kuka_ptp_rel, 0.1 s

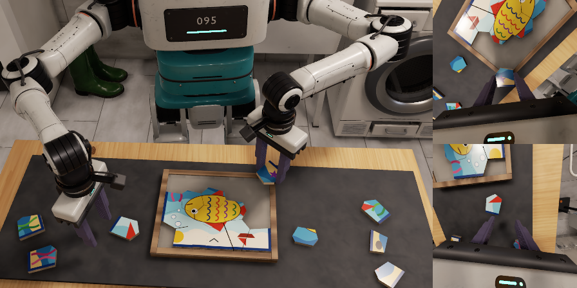R joints 89 35 -77 67 -96 101 -37, 577 -272 71, 0 0 -100, 92 -39 -1, 58. L joints 103 32 -96 97 -79 90 16, 462 126 77, 0 1 -100, -75 -66 0, 49. Torso joints 356. Base. Camera 1073 -55 916, -64 6 -76, 9 100 0

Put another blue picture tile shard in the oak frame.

R: PTP_REL {A1 0.31, A2 0.84, A3 -0.33, A4 -2.74, A5 -0.59, A6 -0.55, A7 -9.09}
L: PTP_REL {A1 0.15, A2 -4.65, A3 0.01, A4 -2.33, A5 0.52, A6 -0.12, A7 9.11}
L: GRIP(39.5)
